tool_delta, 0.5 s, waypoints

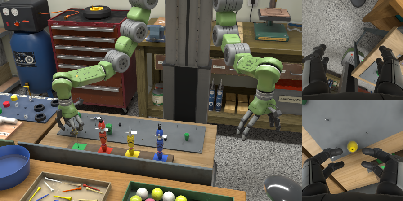R -393 844 1204, 0 100 0, 78 0 -62, 42, tips 19 -29 131, 18 29 131, -18 29 131, -18 -29 131. L 392 709 986, 1 100 0, -95 1 -31, 126, tips 18 74 147, 18 -74 147, -18 -74 147, -18 74 147. Base. Camera 871, -1 50 87, 100 2 0

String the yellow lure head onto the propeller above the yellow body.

R502494500500500537499t500500500i500500500m500500500r500500500 L500500500
